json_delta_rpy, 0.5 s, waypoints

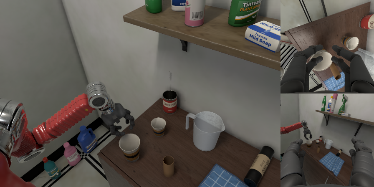R 372 -110 1304, 20 98 -7, 95 -18 26, 126, tips 18 -74 147, 18 74 147, -18 74 147, -18 -74 147. L 254 508 1009, 28 13 -95, 86 40 31, 24, tips 18 20 147, 18 -19 147, -18 -20 147, -18 20 147. Camera 359 -85 1721, -3 75 -66, 100 -4 -9

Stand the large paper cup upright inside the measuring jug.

{"right": {"position": {"x": 0.6, "y": 0.0, "z": -0.1}}, "left": {"position": {"x": 38.4, "y": -25.3, "z": 0.8}, "rotation": {"roll": 0.1, "pitch": 0.0, "yaw": 14.3}, "thumb": {"thumb_x": 0.0, "thumb_y": -0.5, "thumb_z": 0.3}, "index": {"index_x": 0.0, "index_y": -0.1, "index_z": 0.0}, "middle": {"middle_x": 0.0, "middle_y": -0.3, "middle_z": 0.1}, "ring": {"ring_x": 0.0, "ring_y": 0.4, "ring_z": 0.1}}}
